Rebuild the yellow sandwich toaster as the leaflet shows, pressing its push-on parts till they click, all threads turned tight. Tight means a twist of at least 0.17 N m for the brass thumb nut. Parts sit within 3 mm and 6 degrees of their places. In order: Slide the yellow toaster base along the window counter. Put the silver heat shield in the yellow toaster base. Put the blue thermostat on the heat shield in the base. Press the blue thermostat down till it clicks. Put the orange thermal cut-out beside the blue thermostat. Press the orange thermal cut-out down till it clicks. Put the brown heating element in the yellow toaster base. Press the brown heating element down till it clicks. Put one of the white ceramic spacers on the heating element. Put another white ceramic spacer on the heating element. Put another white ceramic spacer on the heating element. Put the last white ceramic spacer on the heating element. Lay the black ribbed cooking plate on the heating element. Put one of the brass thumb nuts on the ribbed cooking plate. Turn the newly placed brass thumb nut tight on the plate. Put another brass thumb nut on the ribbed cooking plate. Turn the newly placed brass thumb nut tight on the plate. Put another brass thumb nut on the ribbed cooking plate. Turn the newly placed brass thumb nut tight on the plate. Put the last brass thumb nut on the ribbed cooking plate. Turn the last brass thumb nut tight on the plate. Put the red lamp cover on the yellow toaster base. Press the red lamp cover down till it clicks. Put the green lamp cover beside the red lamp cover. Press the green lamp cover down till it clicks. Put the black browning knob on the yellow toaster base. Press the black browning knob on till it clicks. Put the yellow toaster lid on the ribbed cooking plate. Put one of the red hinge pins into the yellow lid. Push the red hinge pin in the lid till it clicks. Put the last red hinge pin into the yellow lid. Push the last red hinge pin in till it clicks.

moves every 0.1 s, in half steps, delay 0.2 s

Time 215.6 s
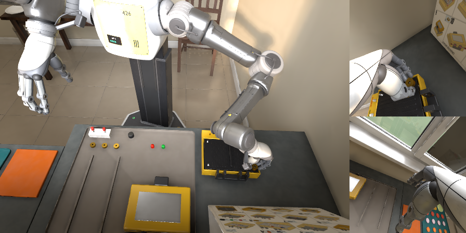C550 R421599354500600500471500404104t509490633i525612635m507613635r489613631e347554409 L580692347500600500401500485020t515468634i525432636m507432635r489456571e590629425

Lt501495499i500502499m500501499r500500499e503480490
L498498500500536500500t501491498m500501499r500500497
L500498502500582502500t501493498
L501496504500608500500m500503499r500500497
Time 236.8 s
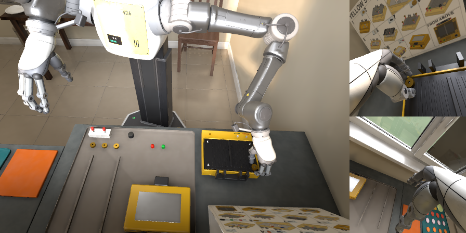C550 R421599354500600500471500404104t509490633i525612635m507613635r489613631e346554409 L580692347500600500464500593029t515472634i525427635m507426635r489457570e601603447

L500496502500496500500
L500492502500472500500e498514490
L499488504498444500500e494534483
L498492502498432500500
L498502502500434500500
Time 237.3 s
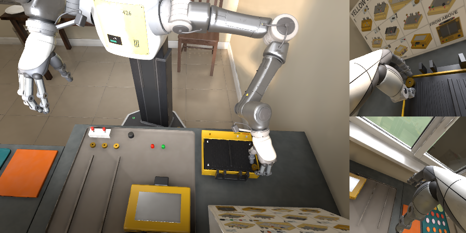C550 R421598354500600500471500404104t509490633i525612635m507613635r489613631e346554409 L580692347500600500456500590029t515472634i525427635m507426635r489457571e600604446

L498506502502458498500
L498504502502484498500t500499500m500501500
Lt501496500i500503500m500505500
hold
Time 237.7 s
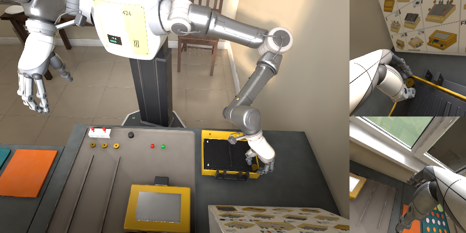C550 R421599354500600500471500404104t509490633i525612635m507613635r489613631e347554409 L580692347500600500423500564029t515472634i525427635m507426635r489457571e598615441

Lt501496500i500504500m500505500
Lt501496500i500504500m500505500
L500498502t500501500i500504500m500505500
Li500504500m500499500
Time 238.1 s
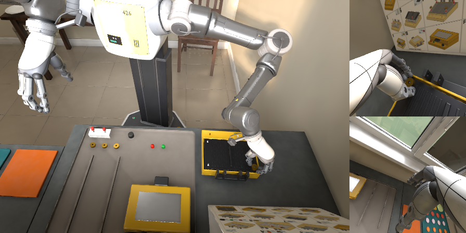C550 R421598354500600500471500404104t509490633i525612635m507613635r489613631e347554409 L580692347500600500422500563021t515469634i526431635m507432635r489457571e598615441

Li500504501m500499500
Lt500498499i500499500m500502499
Lt501484496i499505498m500509497r500500498
Lt503472491i498512495m499514494r500500497
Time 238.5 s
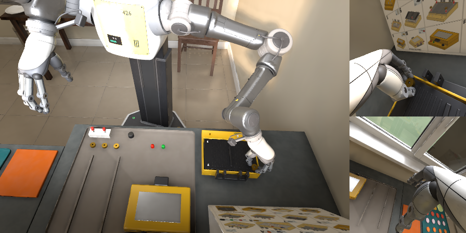C550 R421599354500600500471500404104t509490633i525612635m507613635r489613631e347554409 L580692347500600500422500563021t515470634i526434636m507432636r489457571e598615441

Lt503470489i498514494m499515493r500500497
L500496502498502500500t502474490i498512495m499514494r500500497
L500496502498512500500t502474491r500500497
L500496502500522500500t502473490r500500497
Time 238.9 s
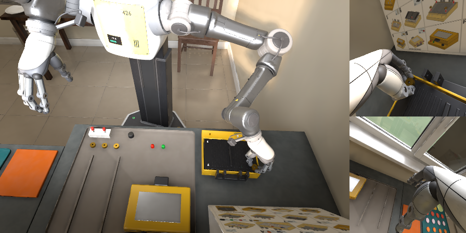C550 R421599354500600500471500404104t509490633i525612635m507613635r489613631e347554409 L580693347500600500422500563016t516467634i526435635m507434635r489457568e598615441

L500496502500528500500t502473490r500499497
L500496502500528500500t502473490r500499497
L498496502500528500500t502474490i498513496r500499497e505472507
L498496502498526500500t502474490m499511495r500499497
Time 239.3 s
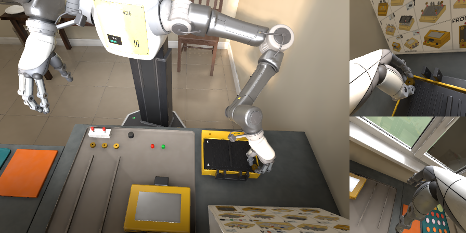C550 R421598354500600500471500404104t509490633i525612635m507613635r489613631e347554409 L581693348500600500433500575015t516466634i526434635m507436635r489456564e599612443

L498496502498516500500t502472489i497514495m499512494
Lt503469487i497517494m500513494r500499499
Lt503466485i497519493m500514493r500498499
Lt503464483i497520492m500515492
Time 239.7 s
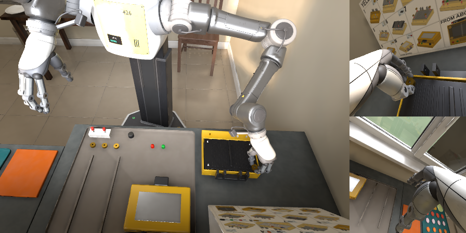C550 R421598354500600500471500404104t509490633i525612635m507613635r489613631e346554409 L581693348501600500445501584014t516466634i525434635m506437634r489455561e600608445

L496496501t502472489i498515494m499512494
Lt500490497i499505498m500504498r500501500
Lt500501500i500499500m499500500r500501501
Lm500499500
Lt500501500i500499500m500499500
Li500499500m500499500
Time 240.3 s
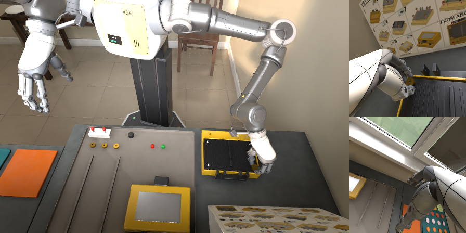C550 R421598354500600500471500404104t509490633i525612635m507613635r489613631e346554409 L581693348501600500445501584017t516468634i526433635m507436635r489454561e600607445

Lt500502500i500497500m500498500
Lt499504500i500495500m500493500r500501503
Lt499504500m500491500r500501505
Lt500502500m500494500r500501506
Lm500498500r500501506
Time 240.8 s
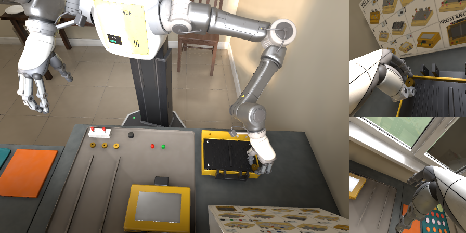C550 R421598354500600500471500404104t509490633i525612635m507613635r489613631e346554409 L580692347500600499445501584026t515471634i526428635m507430635r489455563e600607445

Lm500501500r500501505
hold
hold
L500492502500460500500
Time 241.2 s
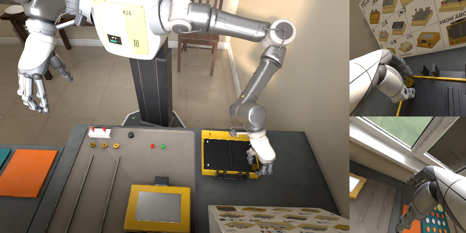C550 R421598354500600500471500404104t509490633i525612635m507613635r489613631e346554409 L580692347500600500445501584030t515472634i526427635m507426635r489456570e600607445

L500486502500418502500e484556457
L498492502500402500500
L498502502502408498500
L498504502502442498500
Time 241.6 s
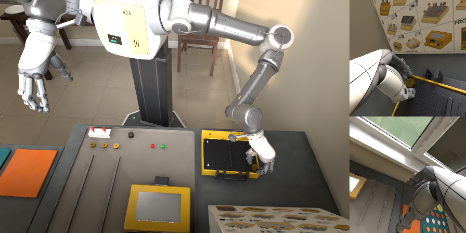C550 R421598354500600500471500404104t509490633i525612635m507613635r489613631e347554409 L581691348499600499418500557029t515472634i526427635m507427635r489456571e597617439

L498502502502478498500t500499500i500502500m500501500
Lt501496500i500505500m500504500
L499498504500498500500m500504500
Lt501496500i500505500m500504500
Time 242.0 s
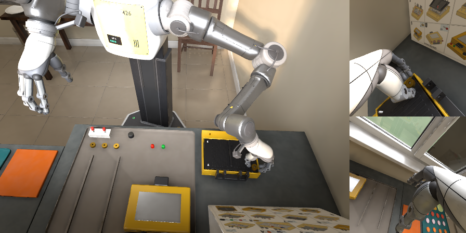C550 R421599354500600500471500404104t509490633i525612635m507613635r489613631e347553409 L581692347500600500403500526029t515472634i526427635m507427635r489456571e594625434

L498498500t500497500i500505500m500505500
Lt500501500i500505500
Li500500499m500505500
Lt500494499i499504499m500502499
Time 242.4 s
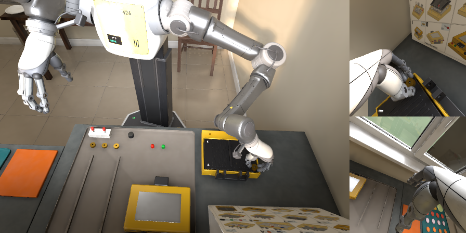C550 R421598354500600500471500404104t509490633i525612635m507613635r489613631e346554409 L580693348500600500403500525020t515469634i526433636m507432635r489456571e594626433

Lt502478494i498511496m500509496r500500498
Lt503471490i497515495m499512494r500500497
L497496504498502500500t502474490r500500497
L500496502500512500500t503473490i497516494m499513494r500500497
